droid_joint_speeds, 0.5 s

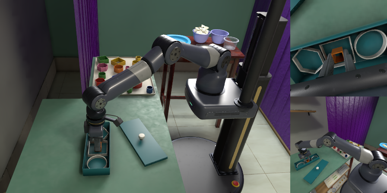R joints -31 76 28 0 77 32, 630 344 29, 0 -1 -100, 2 100 -1, 25. Torso joints 486. Base. Camera 581 1075 754, -14 -82 -56, -99 13 6

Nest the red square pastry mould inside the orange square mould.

[0.00, -0.01, -0.01, 0.00, 0.02, 0.00, 0.64, 0.000, 0.000, 0.000, 0.000]
